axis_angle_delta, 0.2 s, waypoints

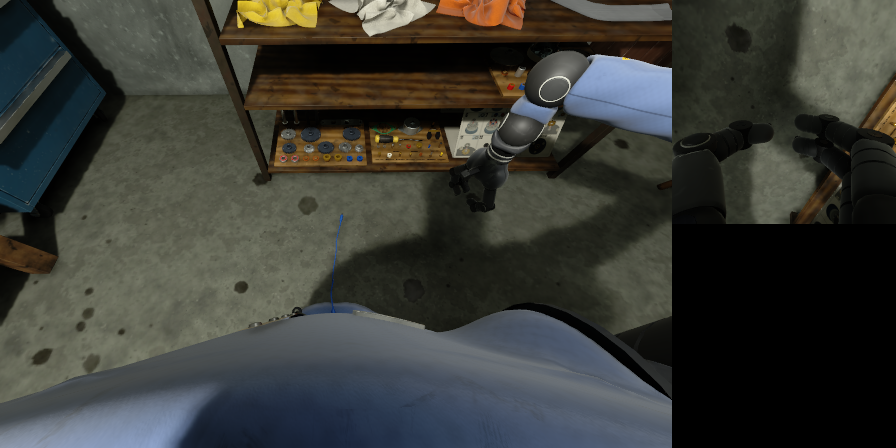R 548 -386 292, 0 1 -100, 94 34 0, 22, tips 0 -24 159, 15 21 160, -15 21 160. Base. Head 0 62. Camera 117 -5 939, 47 0 -88, 0 -100 -1

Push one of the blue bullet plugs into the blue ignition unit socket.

position: 0.5 2.0 -1.2; rotation: 0.03 0.02 1.00 2.3; thumb: 0.0 0.0 0.0; index: 0.0 0.0 0.0; middle: 0.0 0.0 0.0
base: 0.0 0.0 0.1
